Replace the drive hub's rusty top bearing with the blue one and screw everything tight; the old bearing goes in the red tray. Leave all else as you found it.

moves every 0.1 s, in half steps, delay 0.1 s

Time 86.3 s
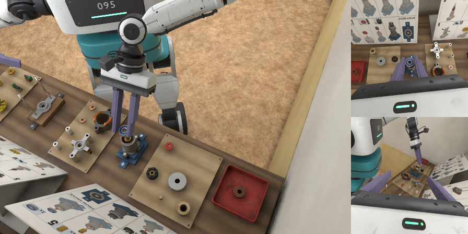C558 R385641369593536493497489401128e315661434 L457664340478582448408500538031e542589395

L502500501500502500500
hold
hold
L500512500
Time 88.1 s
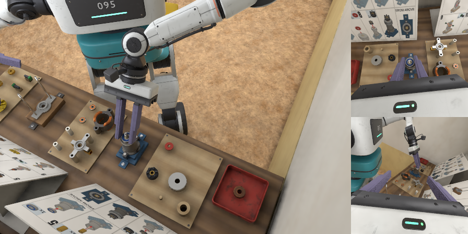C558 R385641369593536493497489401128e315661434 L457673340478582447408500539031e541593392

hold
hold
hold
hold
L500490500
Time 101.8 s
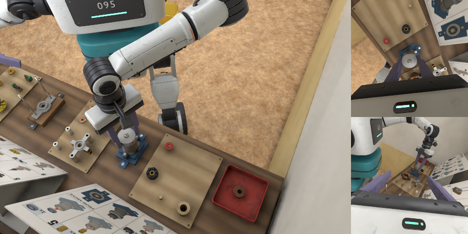C558 R385641369593536493497489401128e315661434 L458676343500600500416500446050e522598381

L500500500500602500500
L500500500500606500500e502512496
L500500500500606500500
L500500500500606500500
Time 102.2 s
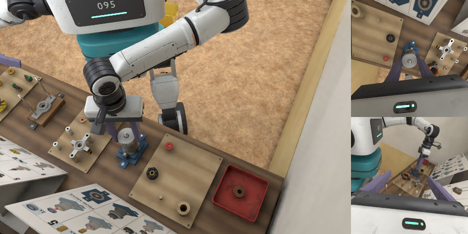C558 R385641369593536493497489401128e315661434 L458676343500600500402500522050e523601380

L500500500500606500500
L500500500500606500500
L500500500500606500500
L500500500500606500500
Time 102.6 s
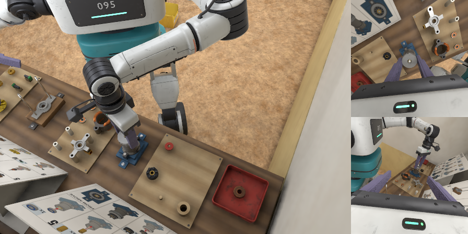C558 R385641369593536493497489401128e315661434 L458676343500600500449500586050e524606379

L500500500500606500500
L500500500500608500500
L500500500500608500500e503506499
L500500500499606502500
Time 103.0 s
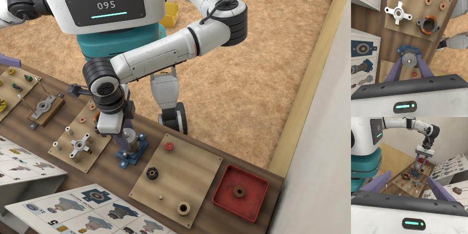C558 R385641369593536493497489401128e315661434 L458676343501600500528500596050e524609378

L500500500500606500500
L500498500500606500500
L500498500500606500500
L500498500500606500500
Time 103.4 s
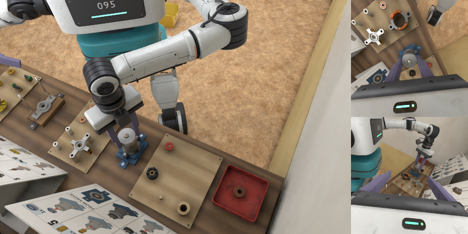C558 R385641369593536493497489401128e315661434 L458676343501600500589500546050e525611377

L500498500502606501500
L500498500502608501500
L500498500500608500500
L500498500499598502500
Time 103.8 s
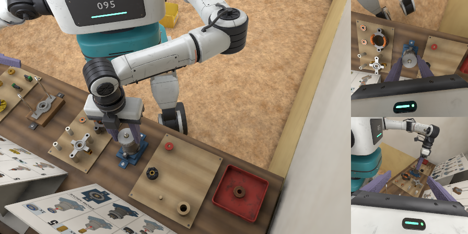C558 R385641369593536493497489401128e315661434 L458676343501600500594499466050e525614377

L500498500499560502500e500496500
L500498500500522500500
hold
hold
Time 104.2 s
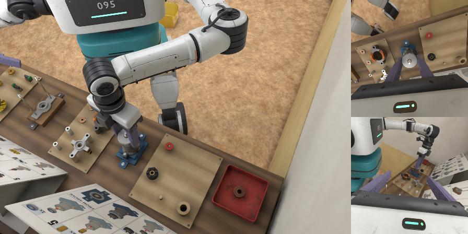C558 R385641369593536493497489401128e315661434 L458676343500600500582499442050e525614377

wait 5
L500496500500500500514
L500496500500500500513
hold
hold
hold
